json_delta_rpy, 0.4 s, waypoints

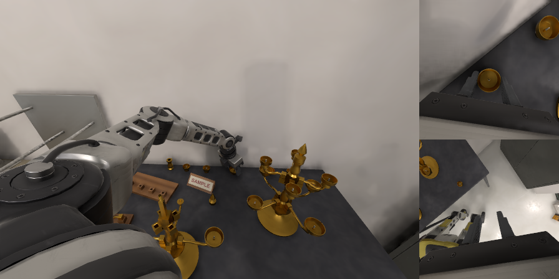R 334 -299 369, 19 7 -98, 35 -94 0, 35. L 565 407 25, 34 -4 -94, -11 -99 0, 47. Base. Head 48 33. Camera 100 66 558, 56 62 -54, 74 -67 0

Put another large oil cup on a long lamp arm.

{"right": {"position": {"x": 0.0, "y": -0.2, "z": -0.1}}, "left": {"position": {"x": -0.1, "y": 0.1, "z": 27.5}, "grip": 0.33}, "head": {"pan": -0.1, "tilt": 0.0}}
